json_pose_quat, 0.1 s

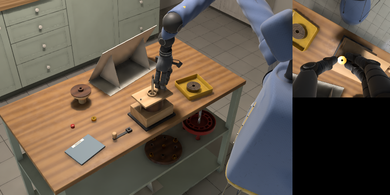R 618 -191 1020, 0 0 -100, -3 100 0, 20, tips 0 -22 176, 15 20 177, -15 20 177. Camera 24 1093 2122, 36 -67 -64, -87 -49 1
{"arm": {"position": [0.618, -0.191, 1.020], "rotation": [0.000, -0.015, 1.000, 0.000], "gripper": 0.020, "thumb": [0.000, -0.022, 0.176], "index": [0.015, 0.020, 0.177], "middle": [-0.015, 0.020, 0.177]}}

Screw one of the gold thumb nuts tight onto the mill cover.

{"arm": {"position": [0.619, -0.190, 1.020], "rotation": [0.000, -0.057, 0.998, 0.000], "gripper": 0.021, "middle": [-0.015, 0.022, 0.177]}}
